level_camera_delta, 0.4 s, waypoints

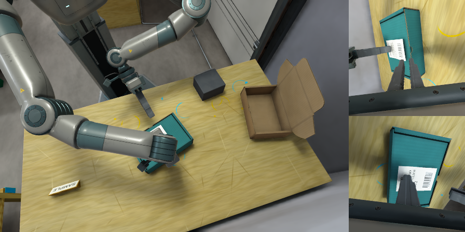R -82 748 203, -10 95 28, -53 -29 79, 0. L -138 714 336, 39 70 -59, -39 71 58, 13. Base. Camera 836, -5 91 41, 100 5 0

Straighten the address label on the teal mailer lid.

R500506500500500500500 L516485534501500500500 B500500500
